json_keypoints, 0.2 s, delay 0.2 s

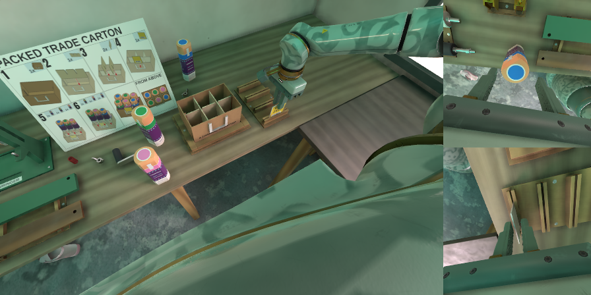R 416 -417 87, -3 0 -100, 100 1 -3, 16. L 407 618 191, 0 0 -100, -12 -99 0, 68. Base. Camera 113 -31 586, 42 -23 -88, -48 -88 0
{"right": {"points": [419.4, -416.7, 206.6, 398.2, -417.2, 87.1, 433.7, -416.9, 86.1]}, "left": {"points": [406.8, 618.1, 310.6, 401.2, 574.3, 190.6, 412.0, 661.6, 190.5]}, "base": [0.0, 0.0, 0.000]}

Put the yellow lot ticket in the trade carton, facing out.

{"right": {"points": [419.4, -416.8, 210.4, 405.9, -417.3, 90.8, 425.9, -417.1, 90.2]}, "left": {"points": [407.4, 619.1, 307.4, 401.8, 575.2, 187.5, 412.6, 662.5, 187.3]}, "base": [0.0, 0.1, 0.000]}
